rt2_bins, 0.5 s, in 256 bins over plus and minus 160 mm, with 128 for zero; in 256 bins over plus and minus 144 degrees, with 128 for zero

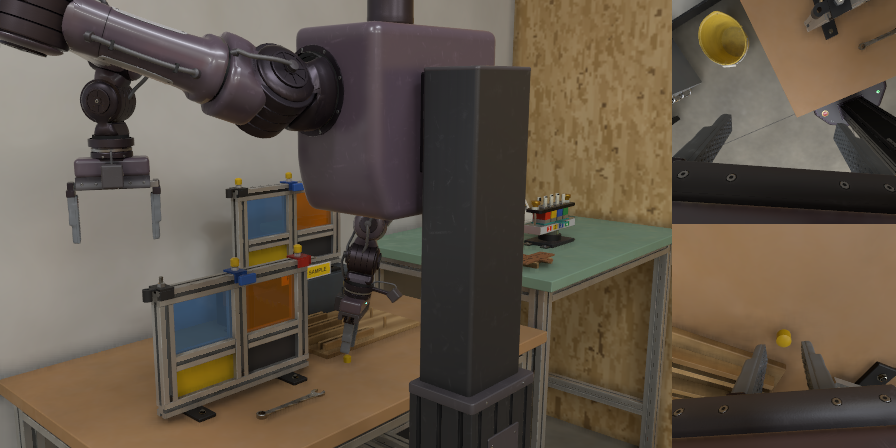R 414 -278 762, 15 9 -99, -49 87 1, 36. L 362 305 1116, 0 0 -100, -50 -87 0, 110. Base. Camera -686 857 1344, 70 -69 -19, -71 -71 -1

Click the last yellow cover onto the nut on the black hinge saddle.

0 129 128 110 128 128 128 171 128 128 128 128 128 128 0 128 128 128
